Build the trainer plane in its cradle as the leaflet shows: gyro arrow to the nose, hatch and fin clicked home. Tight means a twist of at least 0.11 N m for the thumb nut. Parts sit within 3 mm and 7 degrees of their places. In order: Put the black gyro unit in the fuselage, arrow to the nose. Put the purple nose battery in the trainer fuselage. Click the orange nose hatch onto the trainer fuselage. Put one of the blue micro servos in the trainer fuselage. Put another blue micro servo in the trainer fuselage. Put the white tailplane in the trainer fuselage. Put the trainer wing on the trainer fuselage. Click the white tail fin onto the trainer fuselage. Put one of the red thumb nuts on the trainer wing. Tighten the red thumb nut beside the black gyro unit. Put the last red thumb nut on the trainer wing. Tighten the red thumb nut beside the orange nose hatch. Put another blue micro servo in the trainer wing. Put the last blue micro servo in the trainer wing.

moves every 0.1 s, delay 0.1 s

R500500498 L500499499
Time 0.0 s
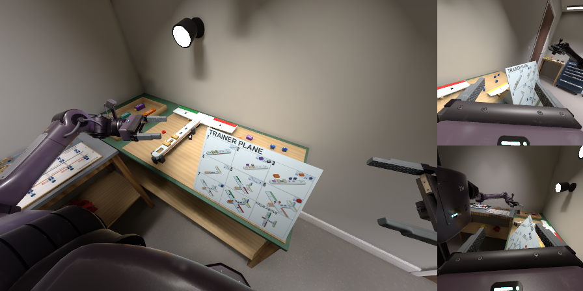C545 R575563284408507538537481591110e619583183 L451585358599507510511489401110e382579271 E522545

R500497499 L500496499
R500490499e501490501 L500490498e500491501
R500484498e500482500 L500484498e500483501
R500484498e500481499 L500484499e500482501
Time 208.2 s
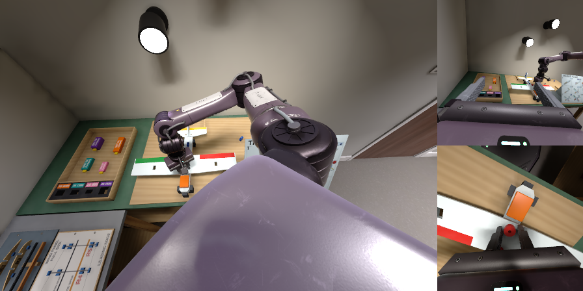C555 R461661325501600500418500443033e526570351 L364583214514507599598489486110e432575126 E447555

R502500500500455501500
R501500500500447500500
R501500500500446500500e494493501
R501500500500446500500
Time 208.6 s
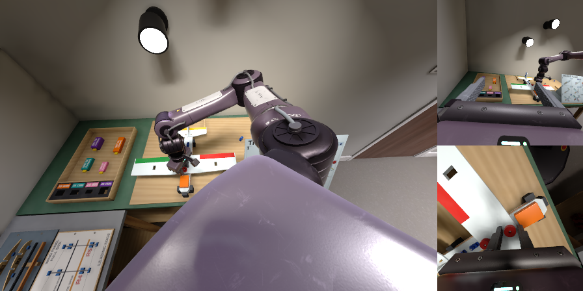C555 R461661325500600500468500405033e526569351 L364583214514507599598489486110e432575126 E447555

R502499500500446500500
R501499500500446500500
R501500500500446500500e495493501
R502500500500446500500
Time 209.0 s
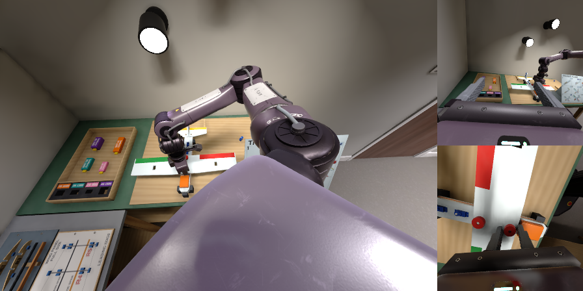C555 R461661325500600500556500417033e525566352 L364583214514507599598489486110e432575126 E447555

R501499501500446500500
R501499501500446500500e495491501
R502500500500446500500
R501500500500446500500
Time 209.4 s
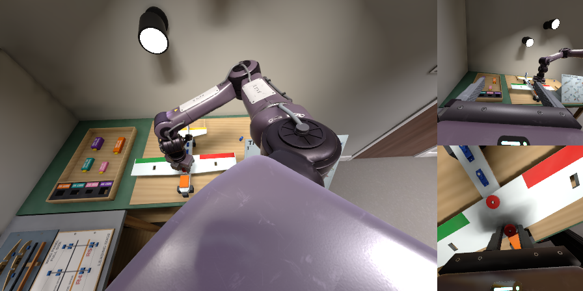C555 R462661325500600500599500485033e523562352 L364583214514507599598489486110e432575126 E447555

R501500500500446500500
R501499500500446500500
R502499500499446500500e494491500
R502500500499446500500
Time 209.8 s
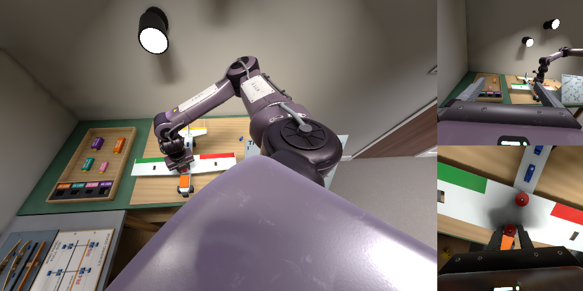C555 R462661325501600500578500563033e522559353 L364583214514507599598489486110e432575126 E447555

R501499501500447501500
R501499500500446501500
R502500500500446500500e494490500
R501500500500446500500
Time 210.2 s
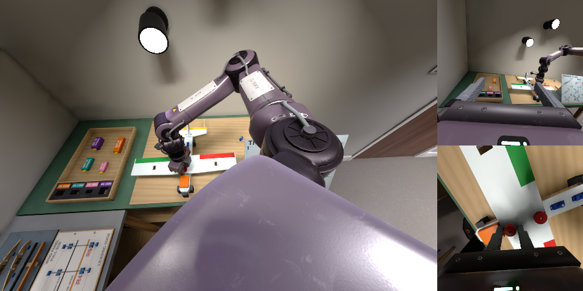C555 R462661325500600500507500600033e520555353 L364583214514507599598489486110e432575126 E447555

R501499500500446500500
R501499500500446500500
R501499500500446500500
R502500500500446500500e492490499
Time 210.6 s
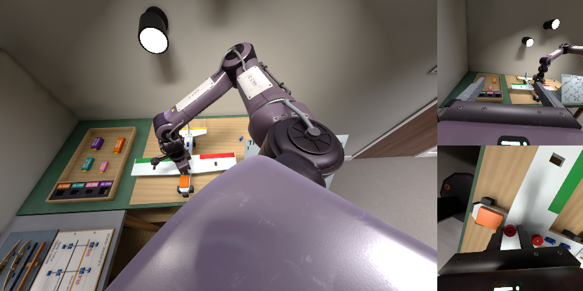C555 R461661325500600500432500573033e518552352 L364583214514507599598489486110e432575126 E447555

R502500500500446500500
R501500500499446500500
R501500500499451500500
R501499501500471500500
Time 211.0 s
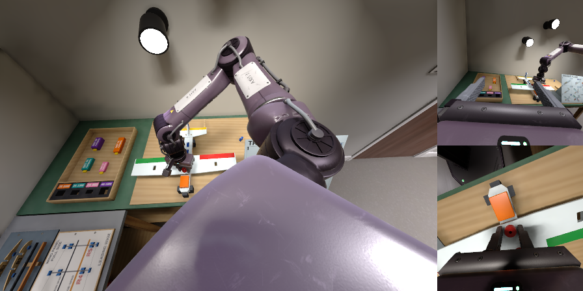C555 R461662325500600500400500503033e516548352 L364583214514507599598489486110e432575126 E447555

hold
R502500500500499500500
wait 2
R501499500500500500478
R501499501500504501500
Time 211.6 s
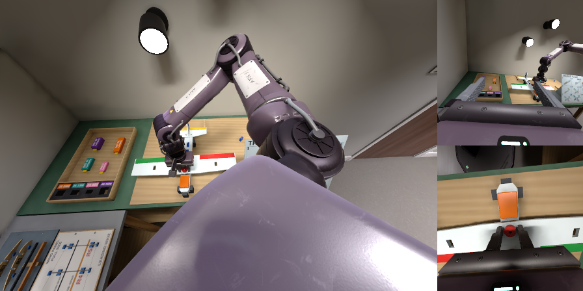C555 R462662325500600500400500494033e515548352 L364583214514507599598489486110e432575126 E447555

R501500501500523501500e501503500
R502500500500543500500
R502499500500552500500
R501499500500554500500
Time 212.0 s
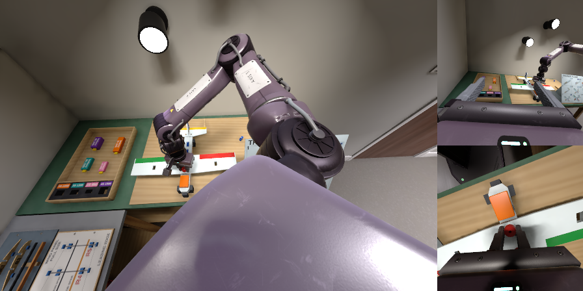C555 R462661325500600500407500537024e517550352 L364582214514507599599489486110e432575126 E447555

R501499500500554500500
R501500500500554500500e503507501
R502500500500554500500
R501499500500554500500
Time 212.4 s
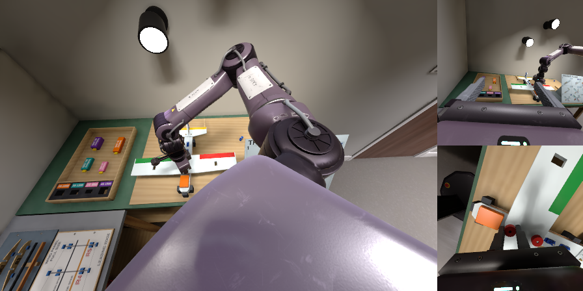C555 R462661325500600500464500593023e519554353 L364583214514507599598489486110e432575126 E447555

R501499500500554500500
R501500500500554500500
R502500500500554501500e503505500
R502499500500554501500
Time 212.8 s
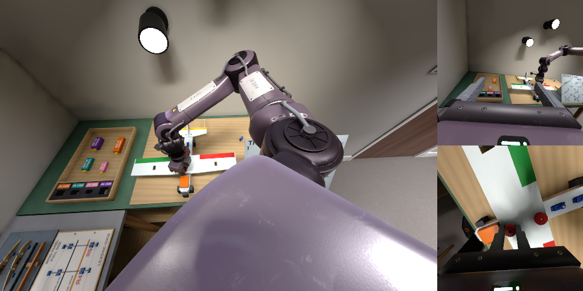C555 R462661325500600500544500590023e522558353 L364583214514507599598489486110e432575126 E447555

R501499500500554500500
R501500500500553499500
R501500500500554500500
R501499500500554500500
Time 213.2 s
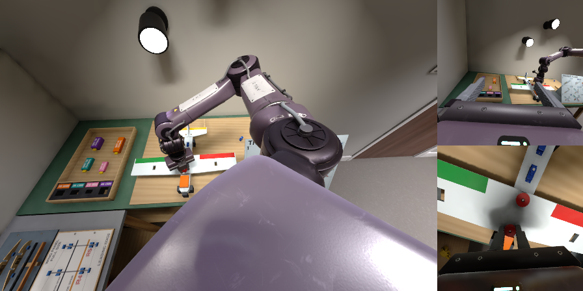C555 R462661325500600500596500529023e523562353 L364583214514507599598489486110e432575126 E447555

R502499500500554500500e500505499
R502499500500554500500
R501499500500554500500
R501500500500554500500
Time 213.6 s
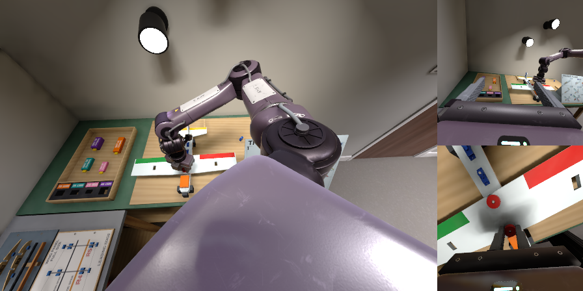C555 R462661325500600500586500449023e524564352 L364583214514507599598489486110e432575126 E447555

R501500500500554500500
R501499500500554500500e500505499
R502499500500554500500
R502499500500554500500
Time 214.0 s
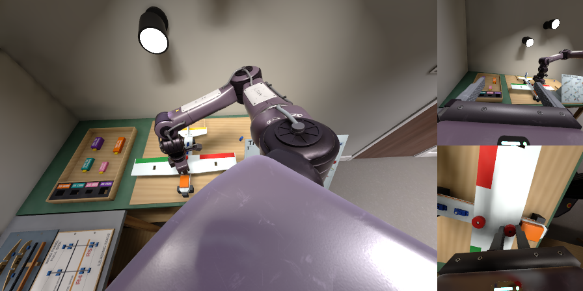C555 R462661325500600500531500405023e525567352 L364583214514507599598489486110e432575126 E447555

R501500500500554500500
R501499500500553500500e500504499
R501499500500553500500
R501499500500550501500
